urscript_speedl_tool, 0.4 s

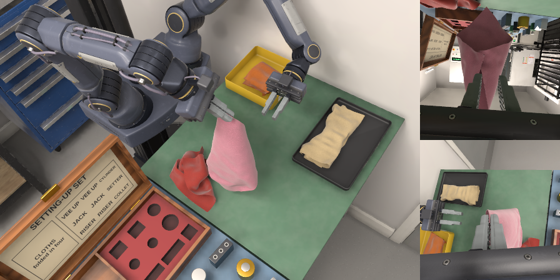R -33 696 530, 61 79 -4, -38 26 -89, 2. L 84 889 673, -55 21 -81, 83 0 -57, 24. Camera 1091, -9 83 55, 99 10 0

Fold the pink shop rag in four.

speedl(in_tool([0.000, -0.001, 0.000, 0.33, 0.01, 0.24]), a=5) # right
rq_move(255) # right
speedl(in_tool([0.000, 0.000, 0.000, 0.00, 0.00, 0.00]), a=5) # left
rq_move(200) # left
